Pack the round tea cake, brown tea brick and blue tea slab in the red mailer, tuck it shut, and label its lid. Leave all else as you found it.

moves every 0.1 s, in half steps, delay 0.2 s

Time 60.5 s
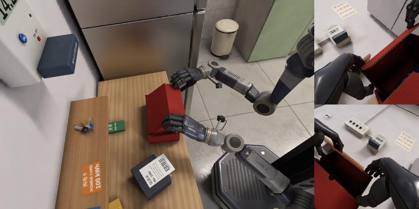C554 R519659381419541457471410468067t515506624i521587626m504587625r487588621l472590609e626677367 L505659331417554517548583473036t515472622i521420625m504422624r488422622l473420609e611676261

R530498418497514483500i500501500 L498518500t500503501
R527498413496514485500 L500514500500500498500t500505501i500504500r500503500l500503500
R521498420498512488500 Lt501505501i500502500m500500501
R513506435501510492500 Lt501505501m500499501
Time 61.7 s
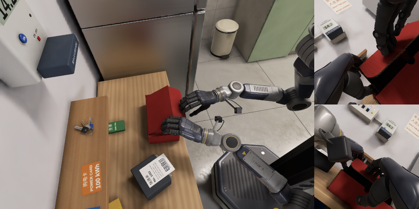C554 R525667352422556472448417477066t515506624i521587625m504587625r487588621l472590609e652674371 L504663331419557515551581471038t514477624i521423625m504426625r488429622l473427609e611676261

R474514496
R484518497 L502502500498500500500
R496522497500500498500 L504502503494502501500
R504522499501500496500m500501501 L503502507484508501500
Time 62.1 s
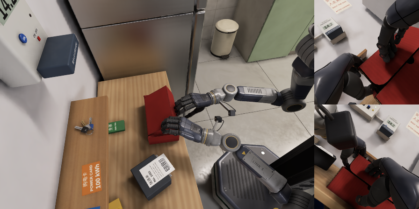C554 R520670351422556472449417477066t515506624i521587625m504586625r487588621l472590609e648675371 L504663331419557515551581471038t514477624i521423625m504426625r488430622l473427609e611676261

R508522501r500499501 L504504511474514500500
R506518501501500496500 L504506513467516501500
R506512501501500494500 L504506515465518500500
R506506501501500492500 L505508517466516498500e475494490
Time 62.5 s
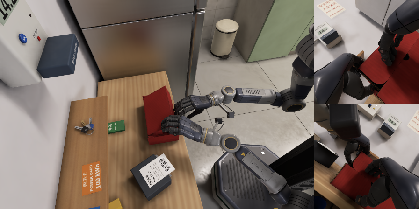C554 R521674351423557472448418477066t515506624i521587625m504588625r487588621l472590609e649675371 L504664332420558512549577459039t514478624i520421625m504426625r488430622l473427609e610676260

R508502503503500492500t500499500i500501500r500501500l500501500 L507510517468516499500e471494489
R518482511504496490500 L508512515476512498500
R529458519507494485500t500498500i500502500m500502500r500502500l500501500 L506514511486506498500t500506500i502504500m500496500r500491500l500491500
R511438530510494479500i500501500m500503500 L503508507492504499500i502503500
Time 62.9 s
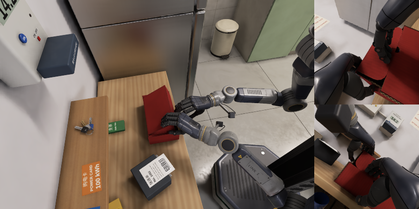C554 R522675352425560473445420476066t515506624i521588625m504587626r487588622l472590609e650675371 L504664334420560507543564437043t515479624i518418625m504426625r488430622l473428609e604675258

R479432539510492475500t500498500i500502500m500504500r500502500l500502499 L502506502t501508501i502501500
R454442545510492475500i500501500m500502500 Lt502506501
R444458545510492477500t500498500i500501500 Lt502506501i502501500
R448486546510490477500i500501500 Lt502507501i502501500
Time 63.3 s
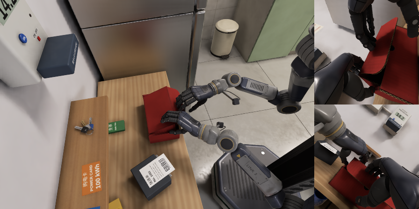C554 R523664358436572473436430468070t515505624i521589625m504590626r487590622l472591609e640677369 L505664335421561506541560431045t514482624i520421625m504422625r488421622l473419609e602674257

R458514546510488479500 Lt502509500i502500500m500498500r500499500l499499500
R474530534509490485500l501499500 L500502498504498499500t503511500i502498500m500497500r500498500l499498500
R489534520508492491500t498501500 L501496496510494500500t503512500
R500534512505494495500l500499501 L504490488516490501500t504512500i500498500
